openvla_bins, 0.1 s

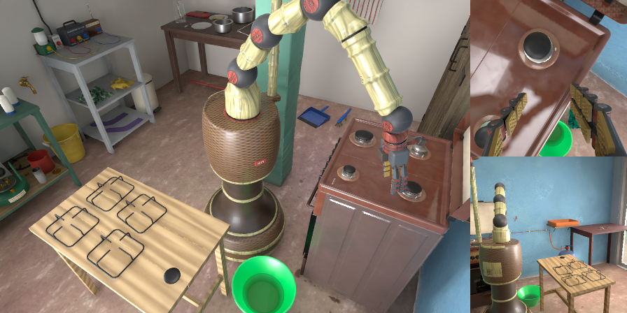R 564 86 1034, 30 71 64, 6 65 -75, 73. Base. Camera 1658, -4 -75 -66

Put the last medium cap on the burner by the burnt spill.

110 132 126 129 140 124 142 128 128 128
